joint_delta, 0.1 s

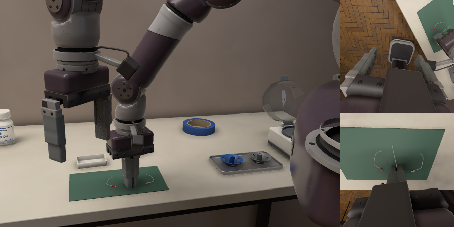R joints -20 53 37 56 0 34 53, 498 -34 14, -1 0 -100, -55 -84 1, 3. L joints -7 30 19 95 0 36 6, 468 143 181, 0 0 -100, 0 -100 0, 94. Torso joints 805. Camera 104 507 395, 46 -83 -31, -87 -49 4

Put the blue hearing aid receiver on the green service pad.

R500500500500500500500502
